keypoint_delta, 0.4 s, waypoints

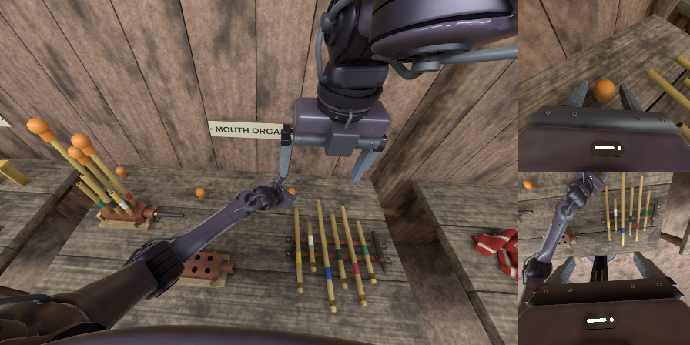R 103 261 227, 0 100 0, 100 0 -8, 110. L 134 697 490, 57 61 55, 69 0 -73, 60. Base. Camera 733, 0 76 65, 100 0 0

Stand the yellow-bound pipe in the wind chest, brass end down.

R500500500500500500500500500 L501499499456501545538502458 B500500500
